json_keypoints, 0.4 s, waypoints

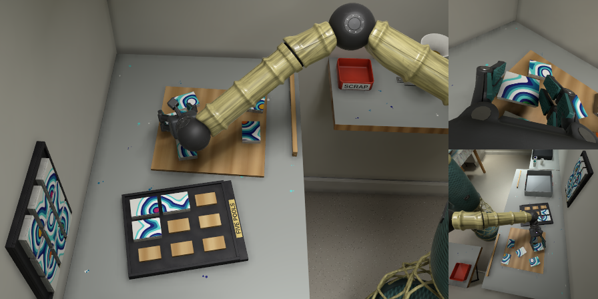R 980 -36 78, 58 -58 -57, -70 -71 0, 74. Base. Camera 375 908 1384, 26 -55 -80, -90 -44 1
{"arm": {"points": [910.3, 33.0, 147.0, 1013.2, -2.9, 78.1, 946.9, -69.8, 78.3]}, "base": [0.0, 0.0, 0.000]}

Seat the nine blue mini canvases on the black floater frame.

{"arm": {"points": [846.4, 29.9, 156.8, 951.5, 46.2, 86.5, 928.5, -37.0, 85.9]}, "base": [0.2, 0.0, 0.000]}
